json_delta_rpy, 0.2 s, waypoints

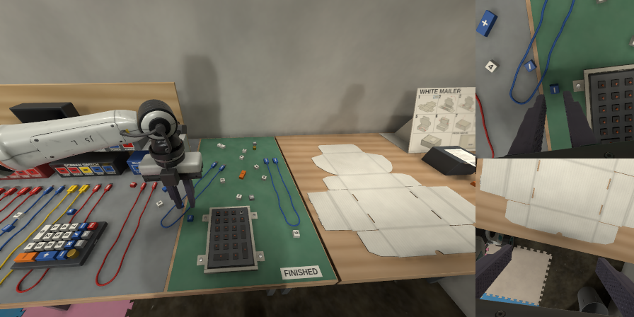R 257 -561 271, 0 0 -100, 0 -100 0, 128. L 449 97 85, 0 0 -100, -6 -100 0, 27. Base. Head -8 39. Camera 155 -12 474, 77 -11 -63, -14 -99 0

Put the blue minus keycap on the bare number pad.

{"left": {"position": {"x": 0.0, "y": 0.0, "z": -35.0}, "rotation": {"roll": -0.1, "pitch": -0.2, "yaw": 0.0}}}
